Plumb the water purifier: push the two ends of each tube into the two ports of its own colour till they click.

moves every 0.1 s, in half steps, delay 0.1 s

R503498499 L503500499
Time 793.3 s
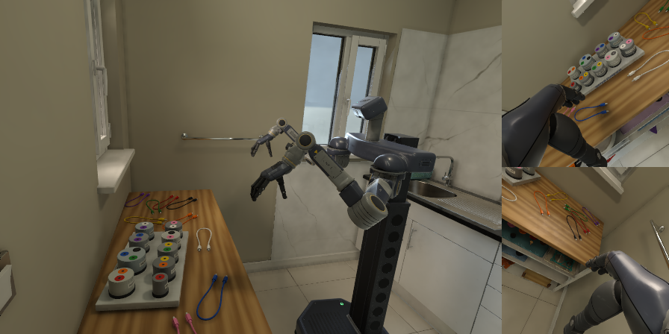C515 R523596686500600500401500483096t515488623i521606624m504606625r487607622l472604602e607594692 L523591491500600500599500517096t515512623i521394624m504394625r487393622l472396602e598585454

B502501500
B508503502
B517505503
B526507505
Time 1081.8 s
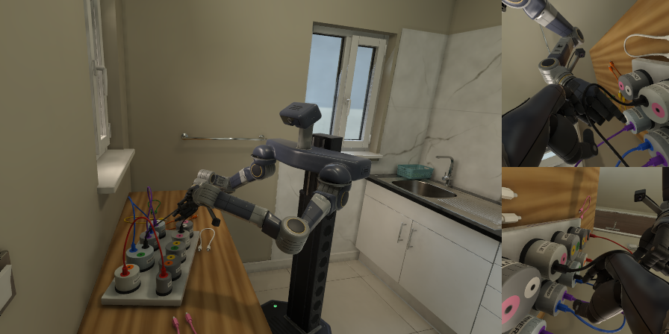C515 R429632523426557465542500409019t515523624i515571626m507544574r490540566l479539560e474632631 L440614513418547532465501406016t517475607i517431609m507456574r490460566l479461559e540606448

hold
Li500501499
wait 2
R494494506 L512492495i500501500
R480492514 L528484491
R468490523500500500500 L539478488i500500501
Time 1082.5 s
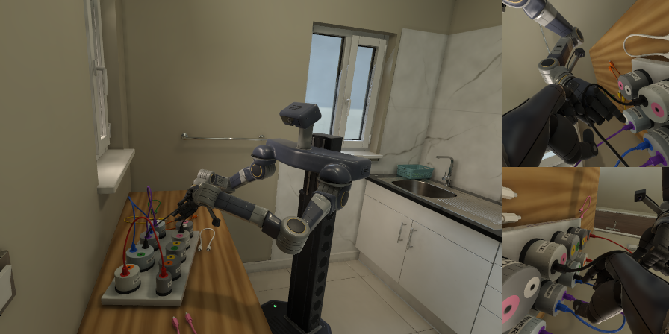C515 R428632523425557465542500409019t515523624i515571626m507544574r490540566l479539560e474631631 L441614512418547531465501406015t517475607i517432607m507456574r490460566l479461559e542606447

R467492529 L542476487
R471492534 L542474487e531490479
R478490543 L543476485e531488479
R484488548 L541478485e529492482
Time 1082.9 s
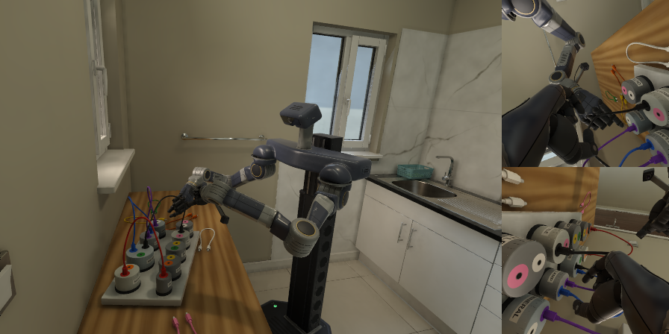C515 R422631529426557465542500409019t515523624i515571626m507544574r490540566l479539560e475630634 L448609510417547531465501406015t517475607i517432608m507456574r490460566l479461559e547605443

R486488548 L540476486e531494483
R492490534 L530482492
R498496515 L514492496
hold
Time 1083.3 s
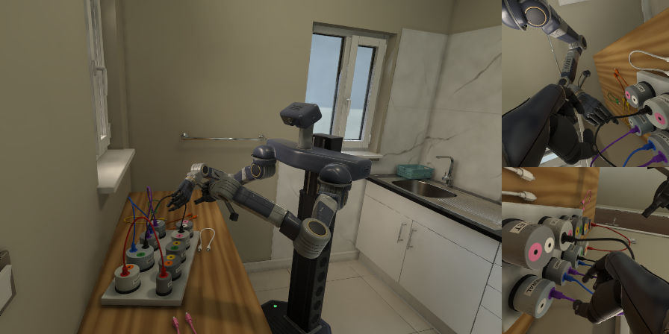C515 R418628539426557465542500409019t515523624i515571626m507544574r490540566l479539560e479629639 L456605507417547531465501406015t517475607i517432608m507456574r490460566l479461559e554603439

hold
hold
hold
L504498500
L507496500
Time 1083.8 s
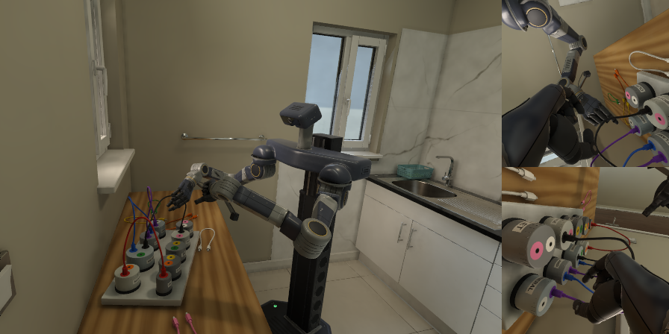C515 R418629539426557465542500409019t515523624i515571626m507544574r490540566l479539560e479629639 L456605507418547531465501406015t517475607i517432608m507456574r490460566l479461559e553603440

hold
hold
hold
R502494501 L503494499
R502482501e497478501 L503482499e499484502
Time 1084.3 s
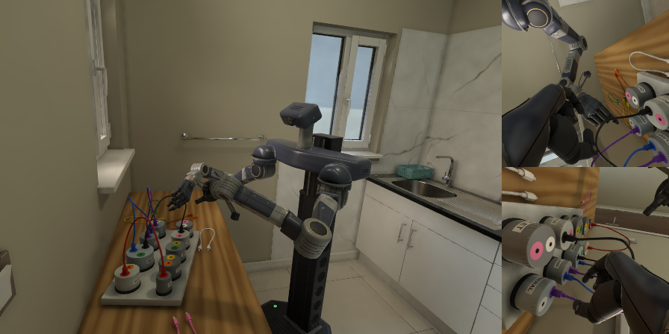C515 R418629539426557465542500409019t515523624i515571626m507544574r490540566l479539560e479629639 L457604507418547531465501406015t517475607i517432608m507456574r490460566l479461559e554603439

R503466499e497460501 L503466499e500468500
R504452500e496452500 L504454500e499458502
R504444500e492452498 L504448500e497454501
R503450499e495456497 L503452499e497456501
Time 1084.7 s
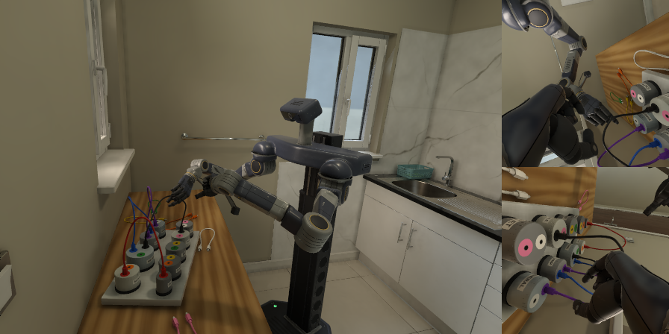C515 R418622539426557465542500409019t515523624i515571626m507544574r490540566l479539560e479622639 L457598507418547531465501406015t517475607i517432608m507456574r490460566l479461559e554597439

R503458499e497458498 L503456499e497460501
R503462499e498462499 L503462499e499464502
R502462501e499462497 L502462501e499464502
R503468499e504466498 L503468502e502466501
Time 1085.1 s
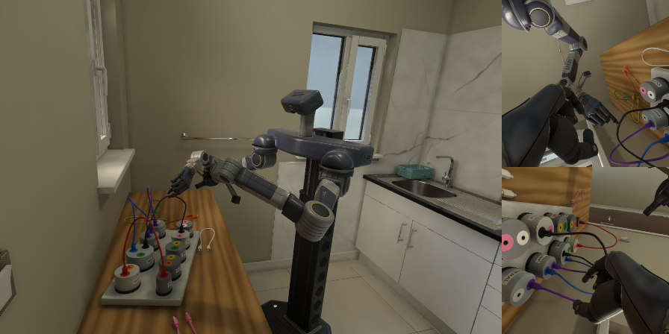C515 R418612539426557465542500409019t515523624i515571626m507544574r490540566l479539560e478613639 L457588507418547531465501406015t517475607i517432608m507456574r490460566l479461559e554588439

R504482500e504478498 L504482500e502478501
hold
L503500499
hold
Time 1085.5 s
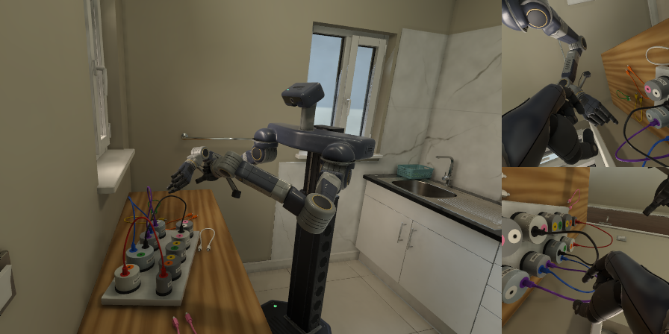C515 R418608539426557465542500409019t515523624i515571626m507544574r490540566l479539560e479608639 L457584507418547531465501406015t517475607i517432608m507456574r490460566l479461559e554583439

hold
R524506502500488500500t500497500i499503500 L510498494495500485500t500497500i500503500
R546516504500476500500 L516496488490500469500t501495498i501505498m500500499r500500499
R567524504499468502500t500497500i500503500 L521496484485500457500t500497500i500502500m499500500r501500500
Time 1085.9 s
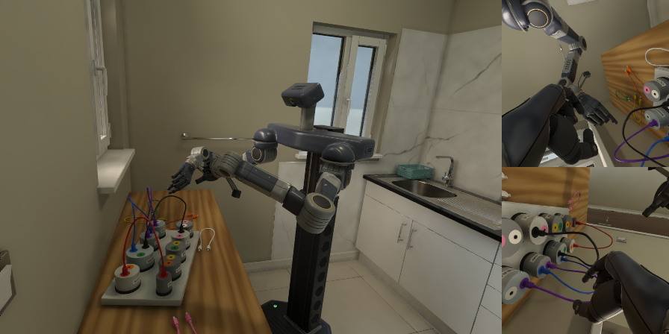C515 R421609539428557461548500412021t515522624i515572626m507544574r490540566l479539560e482610640 L458585506421554530465501406014t517473607i517433608m507456574r490460566l479461559e552578439

R578530505499462502500 L523496481482500451500t501494498i501506498m500500499r500500499l500500499e471420514
R580532505499458502500 L525498477480500447500t500501501i500499501m500500501r500500501l500500501e464420523
R583532504500456500500 L526500476480500447500t500497499i501504499m500500499r500500499l500500499e462432529
R583532504500456500500 L529502470480500447500t499503501i499497501m500500501r500500501l500500501
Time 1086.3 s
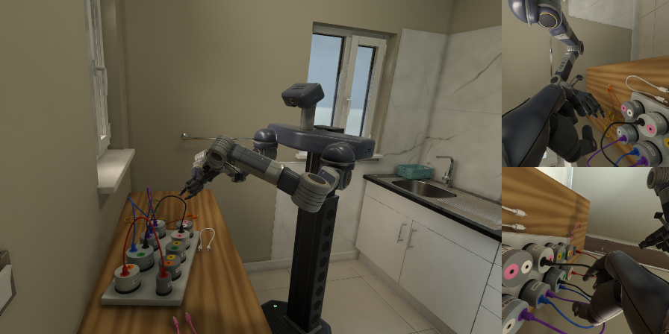C515 R436615539439556444568500426024t515520624i515574626m507544574r490540566l479539560e490616640 L462585502443579522465501406007t518469605i518437607m506456573r490460566l479461559e548565442

R583532504500456500500 L533504466480498447500
R582534501500456500500e517514498 L545506459482498448500t500503501i499497501
R582534501500458500500e512508500 L557510450483500453500
R581532503500458500500 L567512439489500471500e524490486
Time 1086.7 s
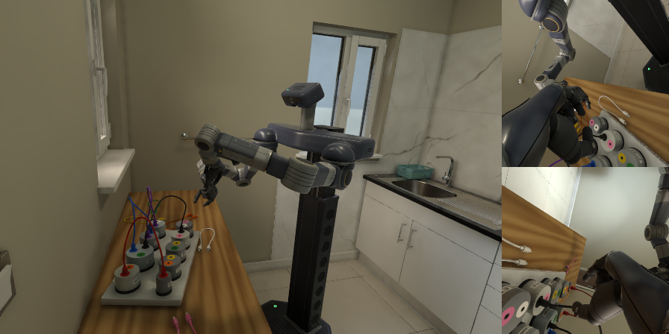C515 R456623539463555425590500455024t515520624i515574626m507544574r490540566l479539560e497621639 L472587492483598507467501406011t517471606i517435608m506456574r490460566l478461560e540555449

R580530502500458500500 L575514434496500491500e561502459
R569526500500464500500 L573512438503500511500e585514445
R556520500500472500500 L560510452508500523500e589520450
R531510502500484500500 L536506474e555516472
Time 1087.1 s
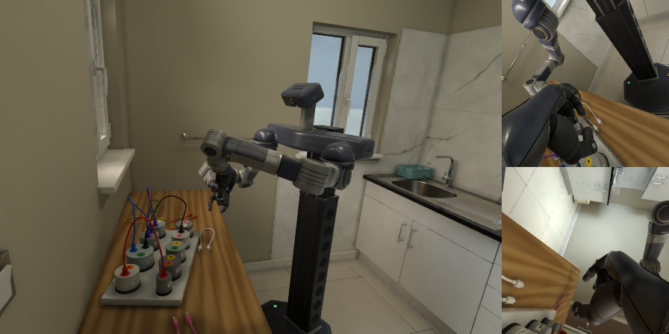C515 R471629539483554418598500480024t515520624i515574626m507544574r490540566l479539560e499622639 L485590480488599505467500406011t517472607i517435608m506456574r490460567l478461560e552556441

R511502502 L513502494501500505500
hold
hold
hold
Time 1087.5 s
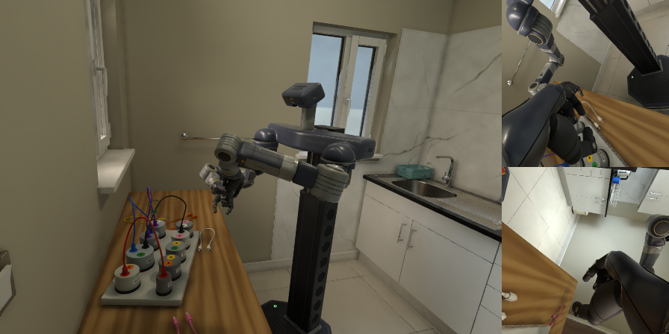C515 R475631539489554417599500487024t515520624i515574626m507544574r490540566l479539560e499623639 L489591477480598507467500406011t517472607i517435608m506456574r490460567l478461560e559558437

hold
R502500501
hold
hold
